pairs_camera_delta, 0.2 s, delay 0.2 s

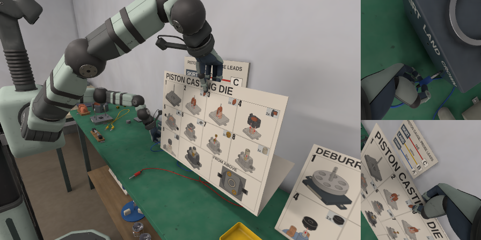R 75 -89 549, 5 91 42, 62 -36 70, 0, tips 13 32 104, 18 42 106, 4 40 103, -9 38 101. L -75 123 1091, 82 55 -19, 30 -68 -67, 3, tips 16 -28 90, 16 -49 91, 5 -38 52, -8 -36 47. Base. Camera 570, 0 -93 -38

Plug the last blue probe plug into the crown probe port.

R: position x=-1 y=-1 z=+0 rotation rx=+0.0 ry=+0.0 rz=-0.1 thumb thumb_x=+3 thumb_y=+38 thumb_z=-25 index index_x=-4 index_y=-25 index_z=-14 middle middle_x=+0 middle_y=-13 middle_z=-9 ring ring_x=+0 ring_y=-3 ring_z=-2 | L: position x=+7 y=-2 z=+5 rotation rx=+0.1 ry=-0.1 rz=-0.1 grip=-3 thumb thumb_x=+1 thumb_y=-9 thumb_z=-4 index index_x=+1 index_y=+9 index_z=-5 middle middle_x=+0 middle_y=+0 middle_z=+1 ring ring_x=+0 ring_y=+0 ring_z=+0 | base forward=+0 left=+0 turn_left=+0.0
